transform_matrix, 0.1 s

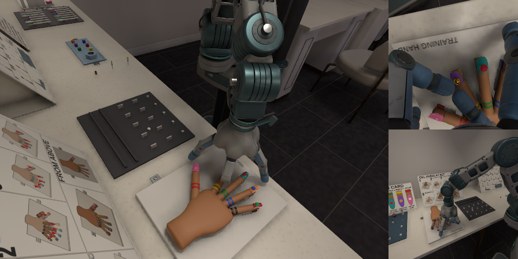R 509 272 38, 0 0 -100, 94 35 0, 4, tips 0 -11 126, 99 0 155, 0 11 127, -98 0 155. Base. Camera 860 378 510, -60 -38 -70, -61 79 9
matrix: -0.349 0.937 0.000 0.509 0.937 0.349 0.000 0.272 -0.001 0.000 -1.000 0.038; gripper: 0.004; thumb: 0.000 -0.011 0.126; index: 0.099 0.000 0.155; middle: 0.000 0.011 0.127; ring: -0.098 0.000 0.155
base: 0.000 0.000 0.000

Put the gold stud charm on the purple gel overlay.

matrix: -0.266 0.964 0.000 0.512 0.964 0.266 -0.001 0.234 -0.001 0.000 -1.000 0.053; gripper: 0.013; thumb: 0.000 -0.016 0.126; index: 0.112 0.000 0.148; middle: 0.000 0.016 0.127; ring: -0.110 0.000 0.148
